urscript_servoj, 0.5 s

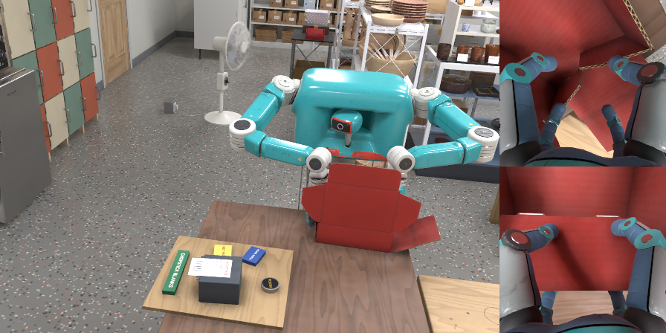R joints 69 36 -68 97 75 -80 118, 454 -84 59, 4 15 -99, 70 -71 -8, 78, tips 0 -44 123, 49 0 123, 0 48 124, -46 0 123. L joints 76 43 -74 101 -98 85 -107, 449 136 87, 1 0 -100, -100 0 -1, 73, tips 0 46 122, 45 0 123, 0 -41 122, -45 0 123. Torso joints 414. Base. Camera 1880 -166 940, -89 -11 -45, -14 99 4
servoj([1.2045, 0.6355, -1.1904, 1.6954, 1.3155, -1.4004, 2.0549]) # right
rq_move(97) # right
set_thumb([0.000, -0.044, 0.123]) # right
set_index([0.049, 0.000, 0.123]) # right
set_middle([0.000, 0.048, 0.124]) # right
set_ring([-0.046, 0.000, 0.123]) # right
servoj([1.3344, 0.7489, -1.2922, 1.7556, -1.7040, 1.4759, -1.8733]) # left
rq_move(107) # left
set_thumb([0.000, 0.046, 0.122]) # left
set_index([0.045, 0.000, 0.123]) # left
set_middle([0.000, -0.041, 0.122]) # left
set_ring([-0.045, 0.000, 0.123]) # left
set_torso([0.414])
set_base([0.000, 0.000, 0.0000])

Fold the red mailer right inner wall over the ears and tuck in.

servoj([1.2327, 0.6211, -1.2846, 1.7954, 1.1094, -1.4343, 2.2152]) # right
rq_move(115) # right
set_thumb([0.000, -0.043, 0.123]) # right
set_index([0.039, 0.000, 0.123]) # right
set_middle([0.000, 0.039, 0.124]) # right
set_ring([-0.037, 0.000, 0.123]) # right
servoj([1.3253, 0.7455, -1.2993, 1.7467, -1.7083, 1.4693, -1.8805]) # left
rq_move(99) # left
set_thumb([0.000, 0.045, 0.123]) # left
set_middle([0.000, -0.045, 0.123]) # left
